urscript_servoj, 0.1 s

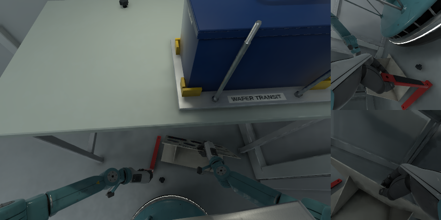R joints 16 26 -46 69 108 30 -41, 433 -222 255, 25 24 -94, 93 -33 16, 0, tips 15 37 124, 22 49 125, 4 52 123. L joints 41 30 -83 72 -76 12 54, 358 78 257, 37 -17 -91, 34 94 -4, 12, tips 16 -27 124, 16 -64 125, 7 -45 62. Torso joints 24. Base. Head -8 62. Camera 280 -8 1046, 47 -6 -88, -14 -99 0
servoj([0.2838, 0.4536, -0.8084, 1.2008, 1.8781, 0.5246, -0.7073]) # right
rq_move(255) # right
set_thumb([0.015, 0.037, 0.124]) # right
set_index([0.022, 0.049, 0.125]) # right
set_middle([0.004, 0.052, 0.123]) # right
servoj([0.7069, 0.5224, -1.4440, 1.2484, -1.3276, 0.2081, 0.9397]) # left
rq_move(222) # left
set_thumb([0.016, -0.027, 0.124]) # left
set_index([0.016, -0.064, 0.125]) # left
set_middle([0.007, -0.045, 0.062]) # left
set_torso([0.024])
set_base([0.000, 0.000, 0.0000])
set_head([-0.1376, 1.0822])

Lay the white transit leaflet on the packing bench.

servoj([0.2925, 0.4445, -0.8109, 1.1756, 1.8696, 0.5170, -0.6936]) # right
rq_move(254) # right
set_thumb([0.019, 0.066, 0.111]) # right
set_index([0.019, 0.031, 0.116]) # right
set_middle([0.005, 0.044, 0.120]) # right
servoj([0.7043, 0.5211, -1.4388, 1.2446, -1.3251, 0.2107, 0.9332]) # left
rq_move(255) # left
set_thumb([0.016, -0.045, 0.119]) # left
set_index([0.017, -0.049, 0.120]) # left
set_head([-0.1354, 1.0816])
